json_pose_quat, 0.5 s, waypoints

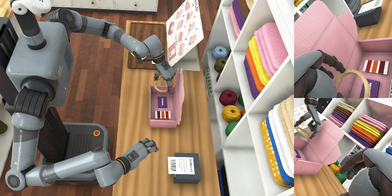R 474 -303 985, 38 33 -86, 65 56 51, 59, tips 17 9 124, 27 85 125, 6 85 124, -16 85 121. L 570 72 953, 1 0 -100, -75 66 0, 56, tips 16 4 124, 28 -91 125, 6 -45 64, -14 -43 56. Base. Camera 439 -703 1991, 4 55 -83, 100 1 5
{"right": {"position": [0.474, -0.303, 0.985], "rotation": [0.108, 0.401, 0.878, 0.239], "gripper": 0.059, "thumb": [0.017, 0.009, 0.124], "index": [0.027, 0.085, 0.125], "middle": [0.006, 0.085, 0.124], "ring": [-0.016, 0.085, 0.121]}, "left": {"position": [0.570, 0.072, 0.953], "rotation": [0.004, -0.413, 0.911, 0.000], "gripper": 0.056, "thumb": [0.016, 0.004, 0.124], "index": [0.028, -0.091, 0.125], "middle": [0.006, -0.045, 0.064], "ring": [-0.014, -0.043, 0.056]}, "base": [0.000, 0.000, 0.000]}

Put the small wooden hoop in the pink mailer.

{"right": {"gripper": 0.060, "thumb": [0.017, 0.008, 0.124], "ring": [-0.016, 0.084, 0.121]}, "left": {"position": [0.576, 0.003, 0.889], "rotation": [0.007, -0.401, 0.916, -0.001], "gripper": 0.041, "thumb": [0.017, -0.014, 0.127], "index": [0.027, -0.072, 0.125], "ring": [-0.013, -0.043, 0.056]}}
